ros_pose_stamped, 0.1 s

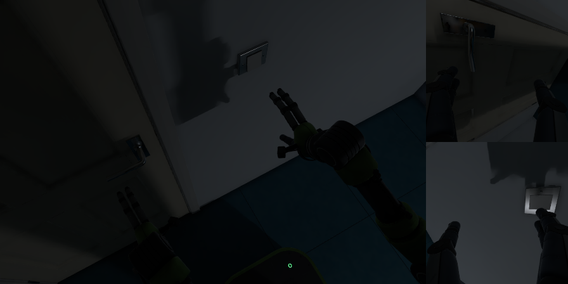R 486 -148 1126, 90 0 -44, 44 0 90, 126, tips 0 -75 146, 12 74 147, -12 74 147. L 476 298 1008, 86 7 -51, -50 -4 -86, 126, tips 0 75 145, 12 -74 147, -12 -74 147. Camera 182 187 1920, 38 -17 -91, -47 -88 -3
right_pose: {position: {x: 0.4856, y: -0.1483, z: 1.1256}, orientation: {x: 0.601, y: 0.600, z: 0.373, w: 0.374}}
right_gripper: {position: 0.1261}
right_thumb: {thumb_x: 0.0000, thumb_y: -0.0749, thumb_z: 0.1456}
right_index: {index_x: 0.0115, index_y: 0.0739, index_z: 0.1466}
right_middle: {middle_x: -0.0115, middle_y: 0.0739, middle_z: 0.1466}
left_pose: {position: {x: 0.4760, y: 0.2985, z: 1.0081}, orientation: {x: -0.640, y: 0.587, z: -0.336, w: 0.366}}
left_gripper: {position: 0.1261}
left_thumb: {thumb_x: 0.0000, thumb_y: 0.0752, thumb_z: 0.1454}
left_index: {index_x: 0.0115, index_y: -0.0742, index_z: 0.1466}
left_middle: {middle_x: -0.0115, middle_y: -0.0736, middle_z: 0.1467}

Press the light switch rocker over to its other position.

finished: true
